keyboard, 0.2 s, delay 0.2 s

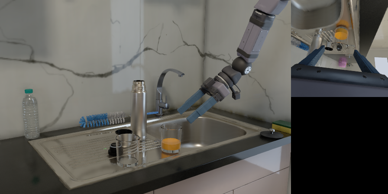R 149 298 1102, -75 64 -13, 17 1 -99, 110. Camera 1286, 0 21 98, 100 0 0

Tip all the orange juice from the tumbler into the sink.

> a17 f25 s3 e1
